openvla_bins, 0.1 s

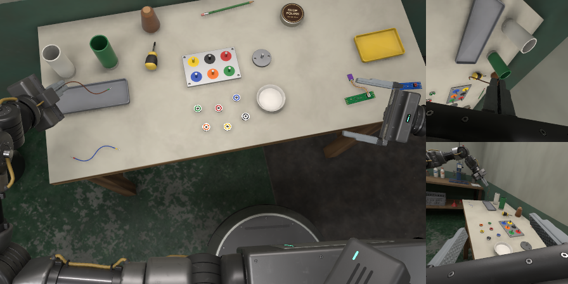R 320 -77 793, -97 -21 12, 18 -97 -18, 110. L -364 -131 841, 17 -50 85, -42 -82 -40, 2. Camera 974, 1 -25 -97

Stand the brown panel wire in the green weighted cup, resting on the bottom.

128 128 128 128 128 128 255 134 112 123 132 108 138 0
